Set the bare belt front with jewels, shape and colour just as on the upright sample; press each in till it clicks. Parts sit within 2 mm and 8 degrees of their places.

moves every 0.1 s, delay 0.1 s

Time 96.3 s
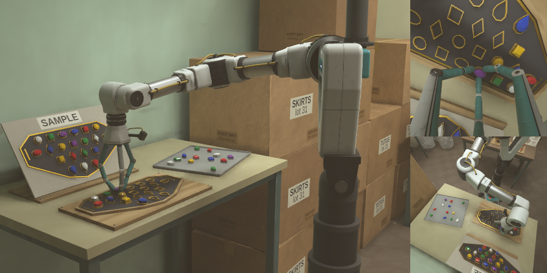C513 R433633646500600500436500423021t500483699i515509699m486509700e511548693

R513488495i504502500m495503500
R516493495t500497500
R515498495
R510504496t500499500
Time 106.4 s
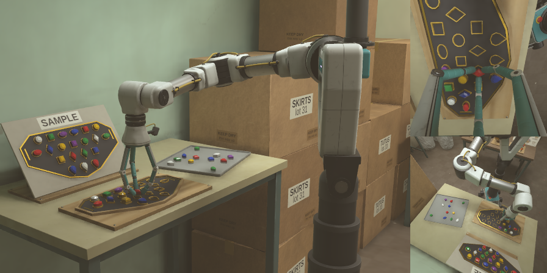C513 R449631632500600500536500407016t500486699i512507698m487507699e514547697

hold
hold
R502499499
hold
hold
R501499499
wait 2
R501502499500498500500
R501505499
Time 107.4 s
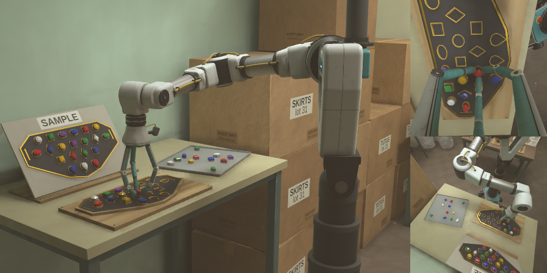C513 R449631633500600500536500407016t500486699i512507698m487508699e514547697

R501507499500498500500
R501507499
hold
hold
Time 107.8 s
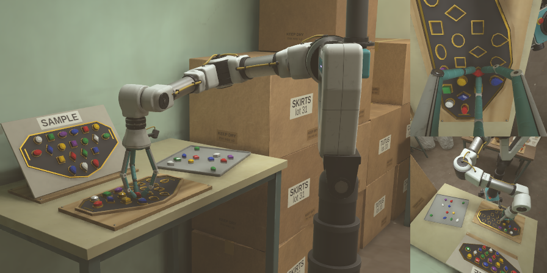C513 R449633633500600500538500407015t500486699i512507698m487508699e514548697

R501501499i494499499m508496498
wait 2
R501500499t500503499i497499499m504498499
Rt500499500i500500499m500499500
R501499499i501500500m499500500
R501497499t500498500i501501500m498501500
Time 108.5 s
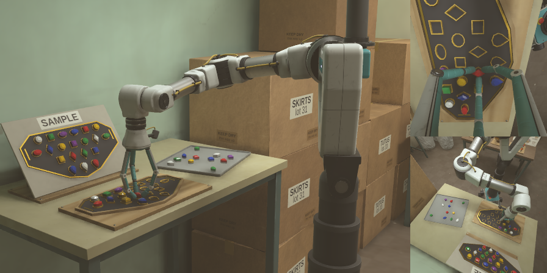C513 R449633633500600500538500407017t500485699i513507698m487508699e514548697

R501492499t500498500i502501500m498501500
R502486500t500497500i503502500m498502500
R505485504t500495500i505503500m496502500
R509488509m496502500
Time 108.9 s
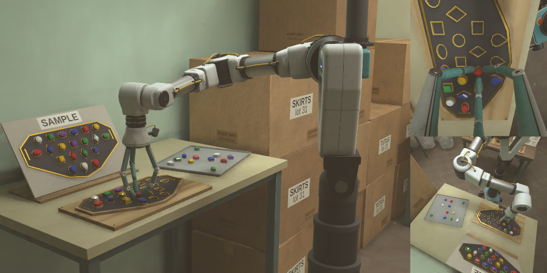C513 R449631633500600500538500407023t500482699i515508699m484510699e514548697

R511494511t500497501i504502501
R510498511
R507504507i501501501
R504509503
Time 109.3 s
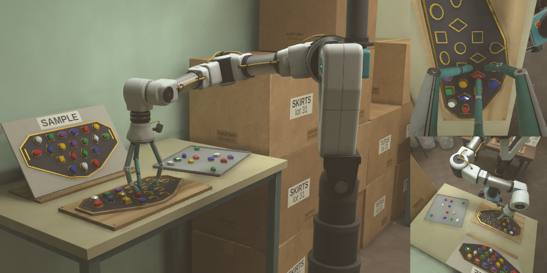C513 R452629636500600500538500407032t500478700i519511699m481511699e517546700

R502512500
R502513500m499500501
R502513501
Rm497502504
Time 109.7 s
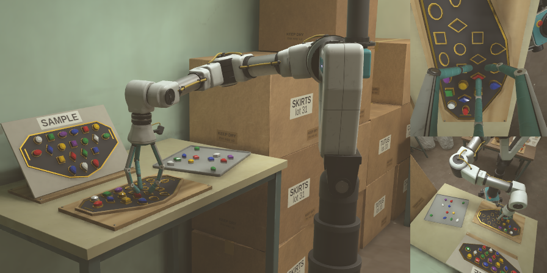C513 R452631636499600499538500407030t500478700i520511700m483510696e517548701

Rt500499500m496503505
Rm495503506
Rm494503506
Rm493503506
R504505502m492504506
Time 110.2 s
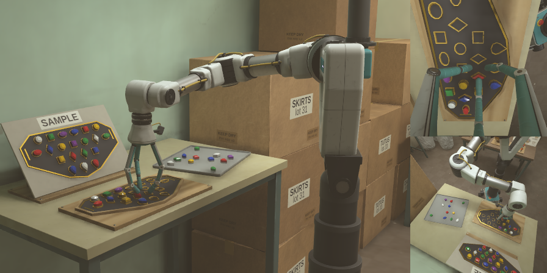C513 R452631637498600499538499407030t500477700i520511700m484510697e518548701

R506494505502501498500m491504506e501492503
R512486515502504498500
R521482529501507498500m493503504
R530483544501509499500m499500500
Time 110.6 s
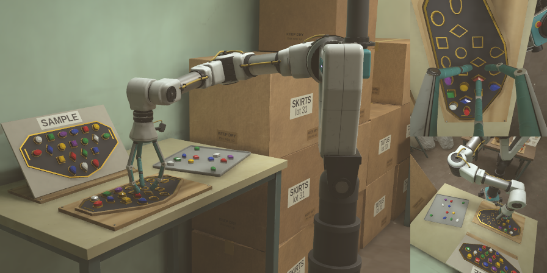C513 R454629640499600500536500407037t500477700i520511700m475514703e519546703

R538487556501510500500m504498497
R543493564500510500500m506497497
R545496568500510499500m504498498
R546498569500510499500m502499499e566490539
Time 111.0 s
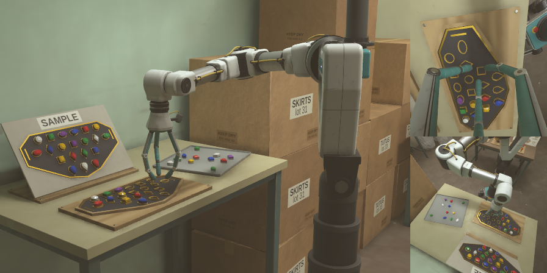C513 R466625658499600500525500403034t500477700i520511700m479512701e533543716

R546499569501510499500
R546499569501511500500
R546499569500511500500
R546498570500511500500
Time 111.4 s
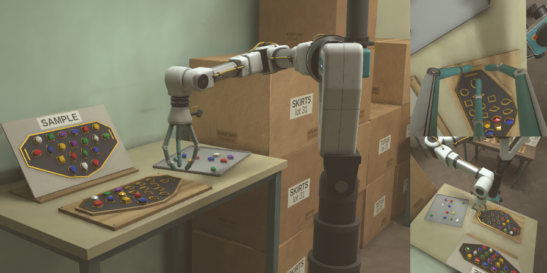C513 R480625682500600500514500401033t500477700i520511700m480511700e555540728

R546498570500510499500
R547498570501510499500
R547499570501510499500
R546498570501510500500
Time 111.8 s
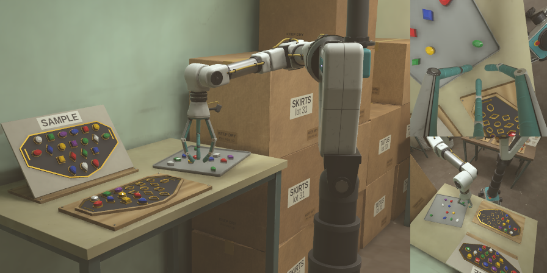C513 R495625705500600500502500400033t500477700i520511700m480511700e579537734

R546498570500511500500
R546498570500511500500
R546499570500511500500
R544501566501510500500e540493494
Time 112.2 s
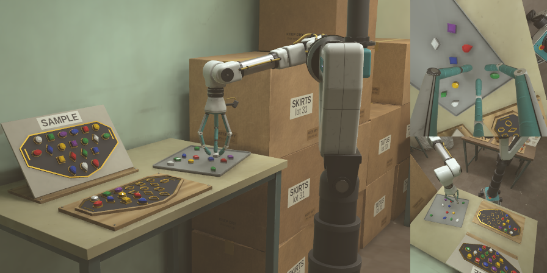C513 R510625728500600499490499401033t500477700i520511700m480511700e598533734

R539504559501510500500e532496495
R531510546501509500500
R522515532501508500500
R513516518501506499500
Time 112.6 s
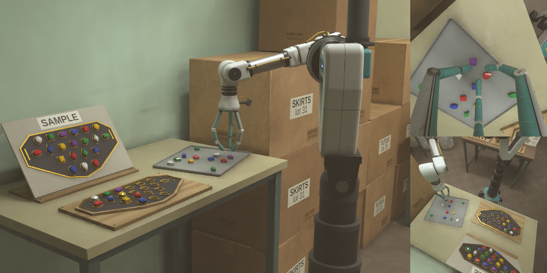C513 R522627747500600499479499402033t500477700i520511700m480511700e610530732

R507510508
R503504502
hold
hold
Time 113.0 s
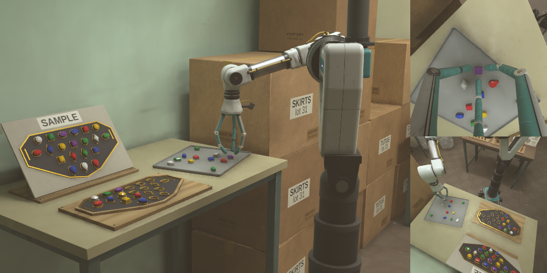C513 R525631751500600500475500403033t500477700i520511700m480511700e611530732

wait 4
R500498498
hold
hold
R500505499
R500511499
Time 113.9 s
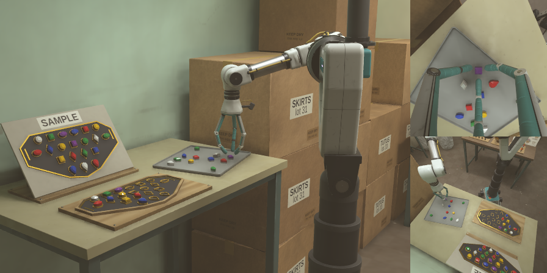C513 R525631751501600500475500403033t500477700i520511700m480511700e611530732

R501514499
R500512498500501501500
R501507498
hold
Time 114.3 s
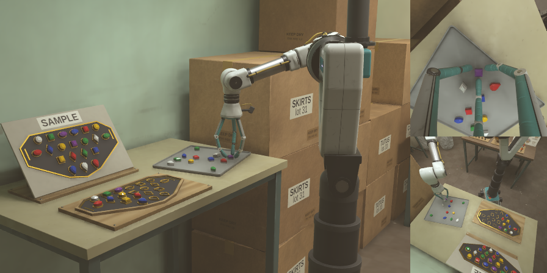C513 R524635751501600500474500403033t500477700i520511700m480511700e610531732

hold
hold
R501499499
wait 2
Rt500504500i497498500m503498500
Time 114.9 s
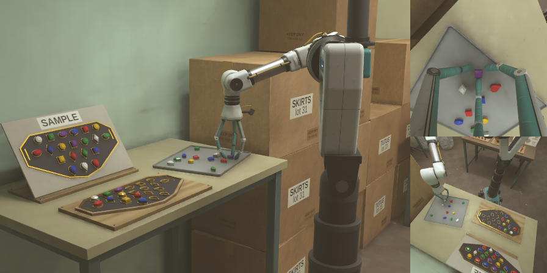C513 R524636751500600500474500403033t500477700i520511700m480511700e610531732

Rt500509500i492496500m508495500
Rt500505499i498499499m502499499
Rt500506498i493496498m507496498
Rt500507497i490494496m510495496
hold
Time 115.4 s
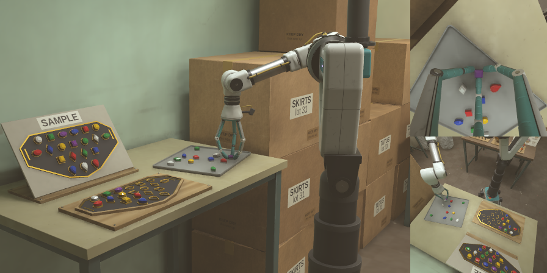C513 R524636751500600500474500403021t500483699i515509699m485509699e610531732

Ri492495498m508496498
hold
hold
R500485498500499500500t500504499i494496498m504497498
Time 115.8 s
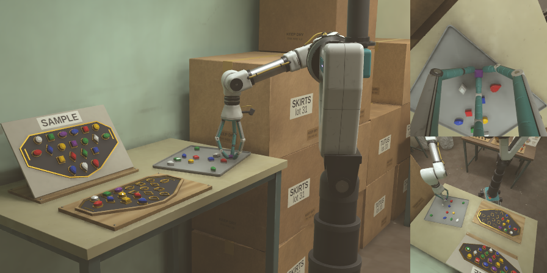C513 R524636751500600500474500403019t500484699i514508699m487508699e610531732

R498473495500498500500
R489467484500496500500
R479469469500493500500
R466478453500490500500
